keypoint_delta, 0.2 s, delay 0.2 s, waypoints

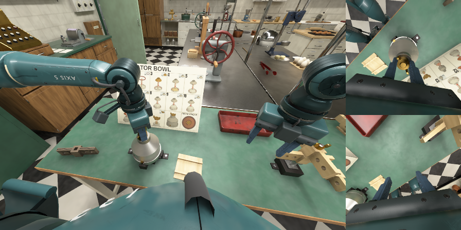R 264 300 187, 0 100 -1, 83 0 -56, 66. L -106 330 252, 1 100 0, -46 0 89, 31. Base. Camera 1356, 0 69 72, 100 0 0

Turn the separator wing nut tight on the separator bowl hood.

R500500499501501502500501502 L501499500531501473470501526 B500501500
